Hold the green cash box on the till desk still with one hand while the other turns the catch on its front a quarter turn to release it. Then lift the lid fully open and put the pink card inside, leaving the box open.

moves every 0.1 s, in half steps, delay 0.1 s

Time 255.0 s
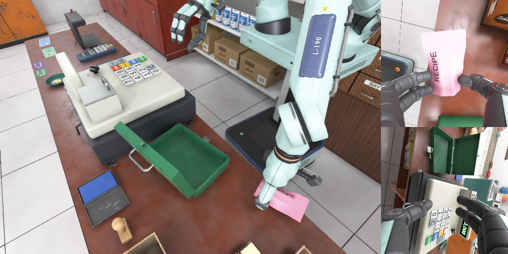C546 R491588436451571449451429450054t500461677i515537678m485537678e571479517 L549649324499600500437499422050t500539663i515466661m485466660e577526390

L482418512500516500500
L467430525502530499500
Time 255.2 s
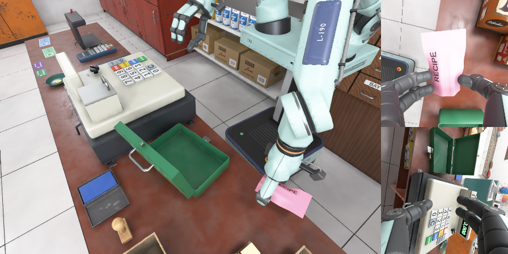C546 R491588436451571449451429450054t500461677i515537678m485537678e571479517 L548642324499600499435499424050t500539663i515466661m485466660e579522392

L452456536501544497500
L444478541501550497500
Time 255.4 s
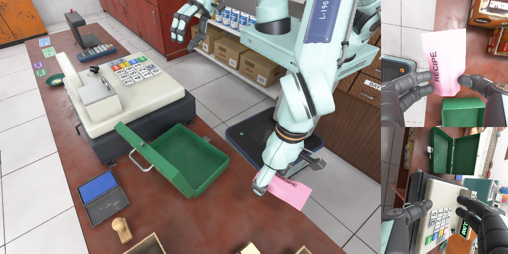C546 R491588436451570449451429450054t500461677i515537678m485537678e571479517 L545634326499600500428499431050t500539663i515466661m485466660e580518394

L444486541500550500500
L445490540500550500500
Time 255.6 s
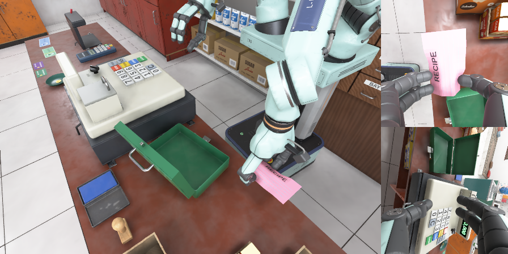C546 R490588436451571449451429450054t500461677i515537678m485537678e571479517 L539631331500600500416500445050t500539663i515466661m485466660e579517397

L445492540500550500500
L444496541500550500500
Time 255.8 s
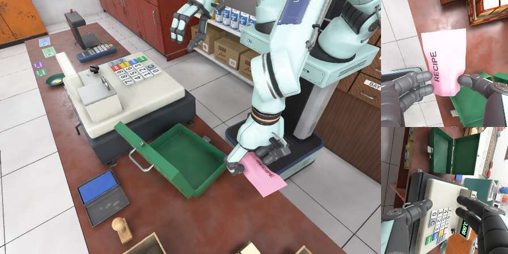C546 R491588436451570449451429450054t500461677i515537678m485537678e571479517 L532630336500600500406500465050t500539663i515466661m485466660e578516399

L444498541500550500500
L446500542500550500500
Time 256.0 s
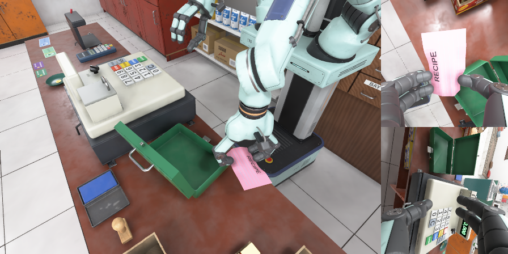C546 R491588436451571449451429450054t500461677i515537678m485537678e571479517 L526629341500600500401500483050t500539663i515466661m485466660e576517400

L445500540501550502500
L445500540501550502500
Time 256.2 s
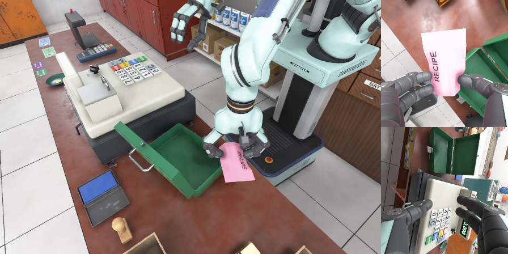C546 R491588436451571449451429450054t500461677i515537678m485537678e571479517 L522629344500600499400500497050t500539663i515466661m485466660e576517401

L445502540500550500500
L445502540500550500500
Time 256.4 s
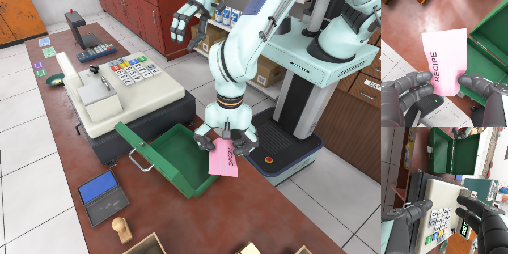C546 R491588436451571449451429450054t500461677i515537678m485537678e571479517 L516629348499600500401499516050t500539663i515466660m485466660e574519402

L444504541500550500500
L445506540500550500500
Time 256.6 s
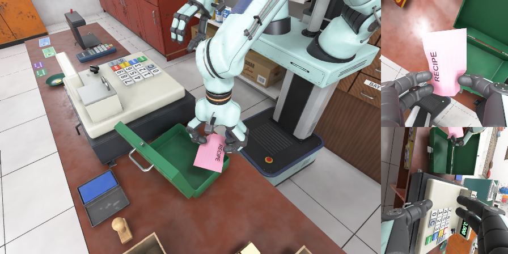C546 R491588436451571449451429450054t500461677i515537678m485537678e571479517 L510629352500600500406500534050t500539663i515466660m485466660e572520403

L447510539500550500500
L453518535501542502500
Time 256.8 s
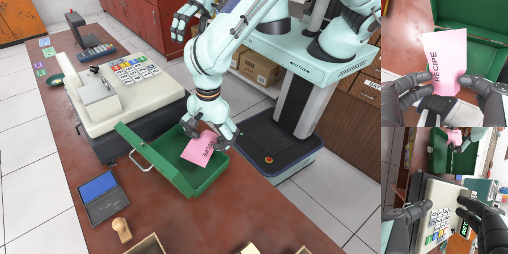C546 R491588436451571449451429450054t500461677i515537678m485537678e571479517 L503630358500600500416500554050t500539663i515466660m485466660e569524404

L463526528501532502500
L481530515500518500500
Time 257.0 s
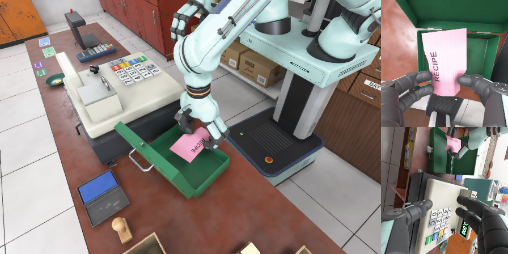C546 R491588436451571449451429450054t500461677i515537678m485537678e571479517 L498633362500600500425500566050t500539663i515466660m485466660e567527405

L493526505
L500516500
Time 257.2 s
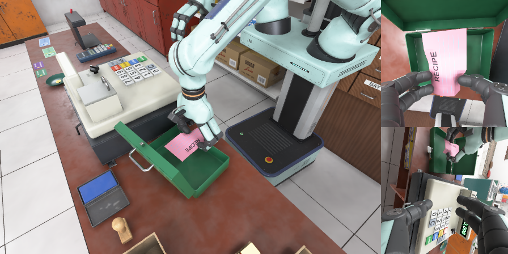C546 R490588436451571449451429450054t500461677i515537678m485537678e571479517 L497635363500600500429500570050t500539663i515466660m485466660e566529405

hold
hold
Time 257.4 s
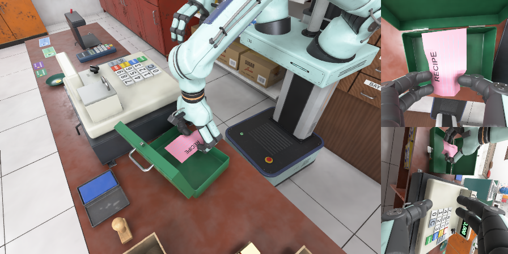C546 R491588436451571449451429450054t500461677i515537678m485537678e571479517 L497637363500600500429500570050t500539663i515466660m485466660e565530404

hold
L500512500
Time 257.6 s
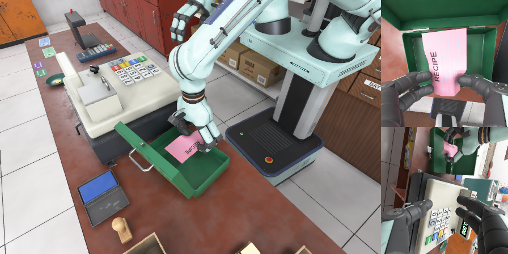C546 R491588436451571449451429450054t500461677i515537678m485537678e571479517 L497637363500600500429500570050t500539663i515466660m485466660e565530404

L503526501500502500500
L503542501
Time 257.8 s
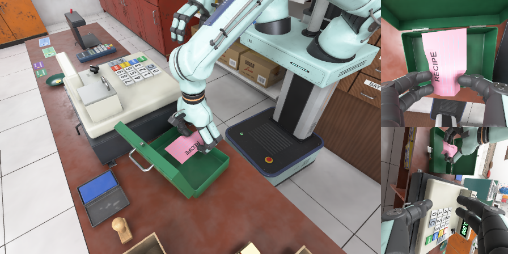C546 R491588436451571449451429450054t500461677i515537678m485537678e571479517 L497639363500600500429500570050t500539663i515466660m485466660e565531404

L502552499
L502556499
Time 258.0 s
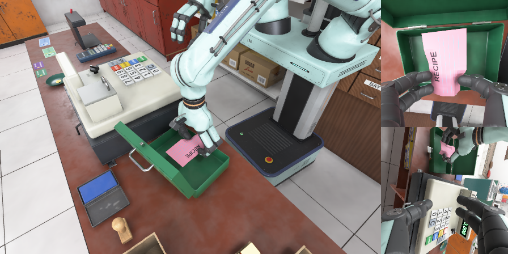C546 R491588436451571449451429450054t500461677i515537678m485537678e571479517 L497645363500600500429500571050t500539663i515466660m485466660e564534403

L502554499
L501546502
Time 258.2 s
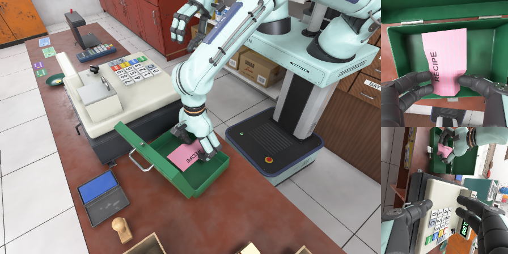C546 R491588436451571449451429450054t500461677i515537678m485537678e571479517 L497649363500600500429500571050t500539663i515466661m485466660e563535403

L500538500
L500526500
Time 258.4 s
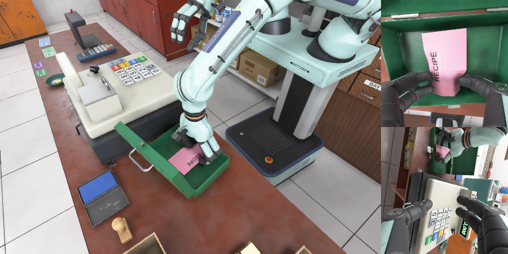C546 R491588436451571449451429450054t500461677i515537678m485537678e571479517 L497654363500600500429500571050t500539663i515466660m485466660e562538403

L500516500
hold
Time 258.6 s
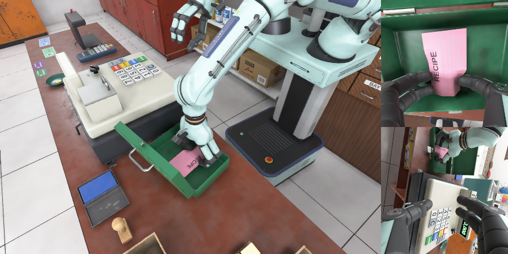C546 R490588436451571449451429450054t500461677i515537678m485537678e571479517 L497657362500600500429500571050t500539663i515466660m485466660e562540402

hold
hold
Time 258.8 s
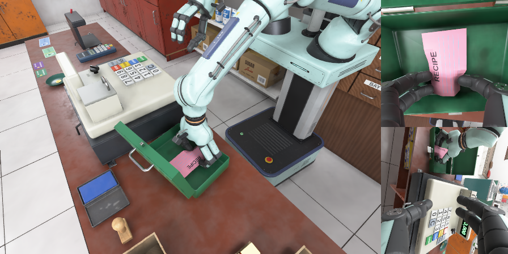C546 R491588436451571449451429450054t500461677i515537678m485537678e571479517 L497657363500600500429500571050t500539663i515466660m485466660e561540402

L500496500t500499500i500500501m500500501
L500494500t500502507i500496508m500496508e505496494
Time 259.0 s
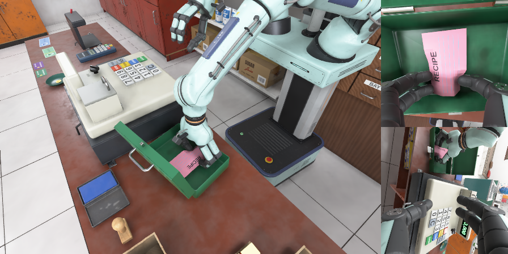C546 R491588436451571449451429450054t500461677i515537678m485537678e571479517 L497657363500600500429500571050t500539663i515466661m485466660e561540402

L500490500t500506511i500491514m500490514
L500488500t500507511i500490514m500490514
